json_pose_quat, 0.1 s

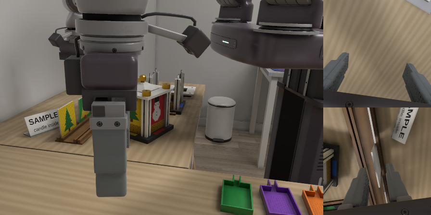R 527 11 112, 0 0 -100, 96 -26 0, 32. L 397 504 154, 0 0 -100, 0 100 0, 94. Base. Camera 372 799 314, -8 -94 -32, -100 8 3
{"right": {"position": [0.527, 0.011, 0.112], "rotation": [0.001, -0.794, -0.607, 0.000], "gripper": 0.032}, "left": {"position": [0.397, 0.504, 0.154], "rotation": [0.001, 0.000, -1.000, 0.001], "gripper": 0.094}, "base": [0.000, 0.000, 0.000]}

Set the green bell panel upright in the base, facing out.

{"right": {"position": [0.528, 0.011, 0.092]}, "left": {"position": [0.398, 0.504, 0.154]}}
